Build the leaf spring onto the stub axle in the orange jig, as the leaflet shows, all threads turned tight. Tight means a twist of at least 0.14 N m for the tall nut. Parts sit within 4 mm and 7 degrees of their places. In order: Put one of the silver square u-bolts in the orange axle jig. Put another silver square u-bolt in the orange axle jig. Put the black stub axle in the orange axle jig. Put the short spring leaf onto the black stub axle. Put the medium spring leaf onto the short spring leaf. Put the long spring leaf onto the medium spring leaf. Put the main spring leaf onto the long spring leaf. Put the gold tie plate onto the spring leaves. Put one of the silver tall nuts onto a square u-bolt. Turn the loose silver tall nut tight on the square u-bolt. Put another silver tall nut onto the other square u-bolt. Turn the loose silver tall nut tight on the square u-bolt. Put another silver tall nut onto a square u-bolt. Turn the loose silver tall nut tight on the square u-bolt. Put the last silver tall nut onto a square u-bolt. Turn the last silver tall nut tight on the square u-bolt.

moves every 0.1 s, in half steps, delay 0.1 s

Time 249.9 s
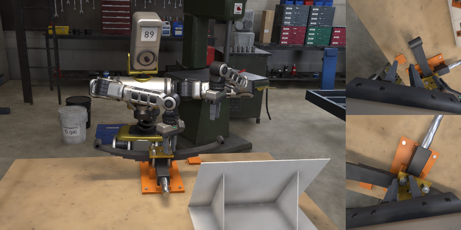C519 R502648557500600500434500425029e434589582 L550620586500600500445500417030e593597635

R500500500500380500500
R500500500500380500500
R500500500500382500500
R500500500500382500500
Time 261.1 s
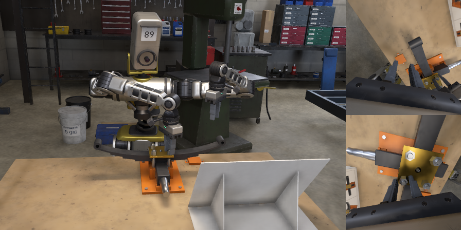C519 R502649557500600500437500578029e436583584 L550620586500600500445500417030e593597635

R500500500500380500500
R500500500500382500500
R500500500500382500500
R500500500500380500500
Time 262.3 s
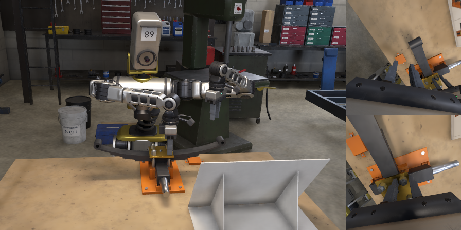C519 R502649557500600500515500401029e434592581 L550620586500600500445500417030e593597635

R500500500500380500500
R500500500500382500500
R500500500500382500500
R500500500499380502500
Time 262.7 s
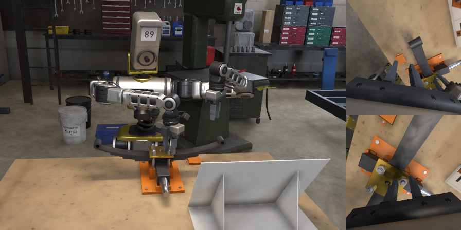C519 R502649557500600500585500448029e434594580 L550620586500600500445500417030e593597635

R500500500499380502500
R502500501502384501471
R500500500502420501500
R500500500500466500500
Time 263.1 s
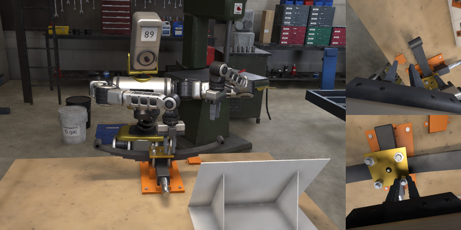C519 R502649557500600500596500529018e434596580 L550620586500600500445500417030e593597635

hold
R500500500500504500500
R500500500500538500500e497488503
R500500500500580500500
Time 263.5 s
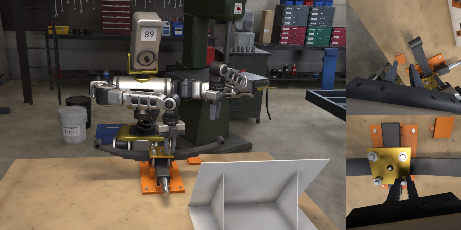C519 R502649557500600500595500532018e434596580 L550620586500600500445500417030e593597635

R500502500500606500500
R500502500500612500500
R500502500500612500500
R500502500500612497500
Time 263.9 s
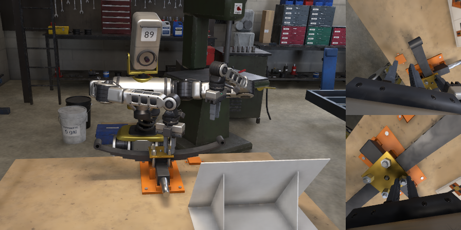C519 R502649557499600500591501458018e434593581 L550620586500600500445500417030e593597635

R500502500500612497500
R501502498500612497500
R501500498500612500500
R501502498500612500500
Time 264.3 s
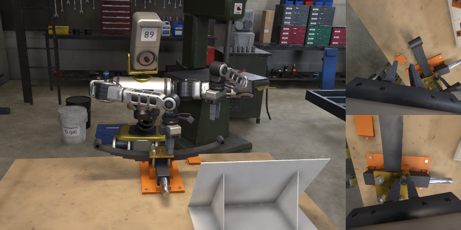C519 R502649557500600500532500405018e434592581 L550620586500600500445500417030e593597635

R501502498498614499500
R501502498498614499500
R501502498498614499500
R503502497498612499500
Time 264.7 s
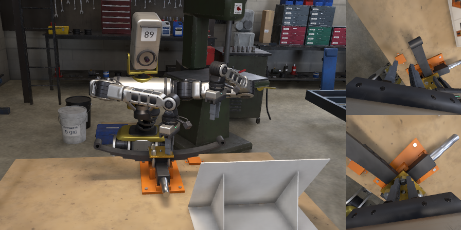C519 R502649557500600500452500412018e434590581 L550620586500600500445500417030e593597635

R503502497498612499500
R503502497500614500500
R503502497500614500500
R503502497498610499500
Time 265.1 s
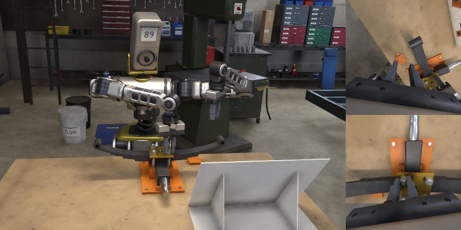C519 R502649557500600500403500475018e435588582 L550620586500600500445500417030e593597635

R503502497498576499500
R501502498498534499500
hold
R503502500500504500500
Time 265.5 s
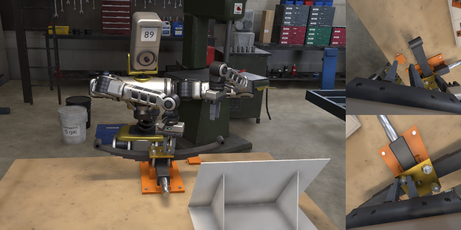C519 R502649557500600500402500518019e435587582 L550620586500600500445500417030e593597635

hold
hold
R500500500500500500500
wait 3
R500500500500500500511
hold
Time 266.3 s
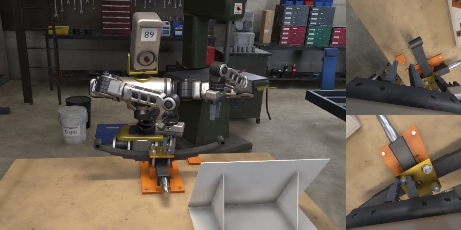C519 R502649557500600500402500518019e435587582 L550620586500600500445500417030e593597635

hold
R500484500500502500500
R500460500
R489430507
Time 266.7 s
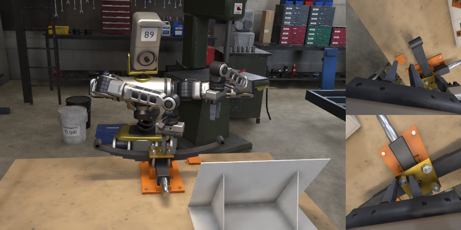C519 R502648557500600500402500519030e435586583 L550620586500600500445500417030e593597635

R469408516500500500540
R448402525500500500540
R435410532500500500540
R440434531502500501521
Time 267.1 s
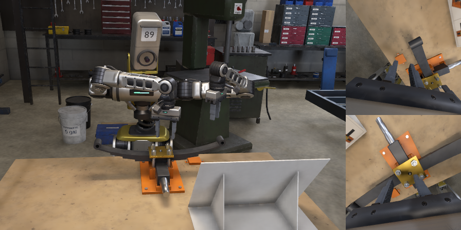C519 R496630560500600499402500519069e428576584 L550620586500600500445500417030e593597635

R454464524
R473488514
R488498505
hold
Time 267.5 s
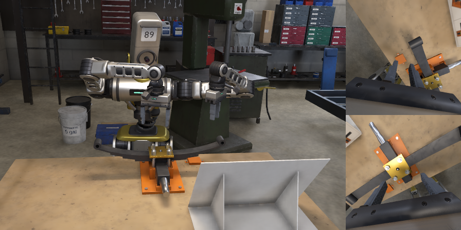C519 R486621565500600499402500519090e417570585 L550620586500600500445500417030e593597635

hold
hold
R500500500
hold
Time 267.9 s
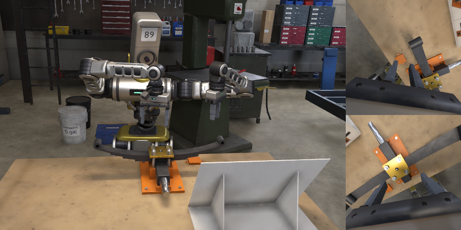C519 R486621565500600500402500519090e417570585 L550620586500600500445500417030e593597635

hold
hold
hold
hold
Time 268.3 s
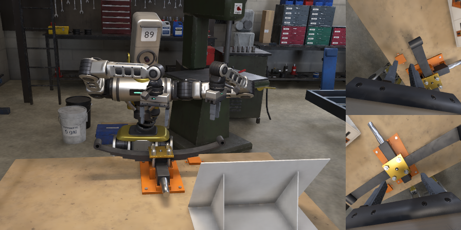C519 R486621565499600500402499519090e417570585 L550620586500600500445500417030e593597635

done
